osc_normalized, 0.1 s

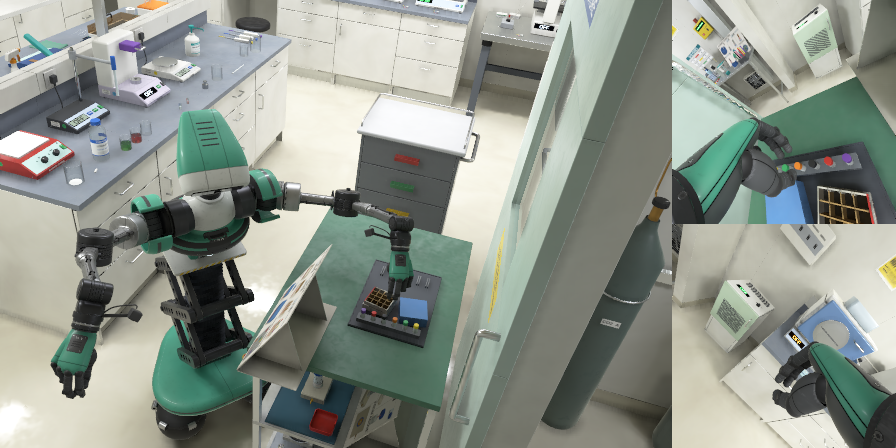R 664 -553 282, 4 -14 -99, 77 -63 12, 10, tips 15 33 124, 21 57 126, 4 59 126, -10 43 56, -22 41 51. L 631 382 152, 1 -1 -100, -86 52 -1, 23, tips 15 -27 124, 24 -66 125, 6 -66 125, -10 -40 66, -21 -39 60. Base. Camera 1620 -600 1386, -65 48 -58, 54 84 9

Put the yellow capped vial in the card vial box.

[0.000, 0.000, 0.000, 0.000, 0.000, 0.000, 0.80, 0.000, 0.000, 0.000, 0.000, 0.000, 0.000, 0.000, 0.000, 0.000, 0.000, 0.000, 0.000, 0.000, 0.000, 0.000, 0.000, 0.000, 0.000, 0.000, 0.000, 0.000, 0.51, 0.000, 0.000, 0.000, 0.000, 0.000, 0.000, 0.000, 0.000, 0.000, 0.000, 0.000, 0.000, 0.000, 0.000, 0.000, 0.000, 0.000, 0.000]
